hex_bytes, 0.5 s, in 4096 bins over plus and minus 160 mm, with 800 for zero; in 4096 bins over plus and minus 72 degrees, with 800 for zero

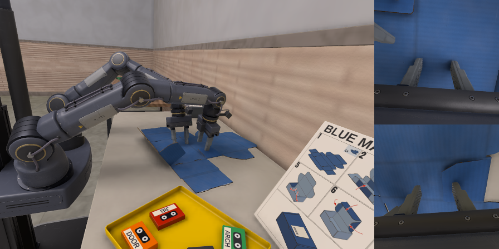R 95 368 841, -10 98 19, 46 22 -86, 55. L -5 380 870, 13 96 -24, -88 0 -47, 50. Base. Camera 397, 2 32 95, 100 -6 0

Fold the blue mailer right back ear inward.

7EA86662079B7FD8008098008008008008008008B3800800800
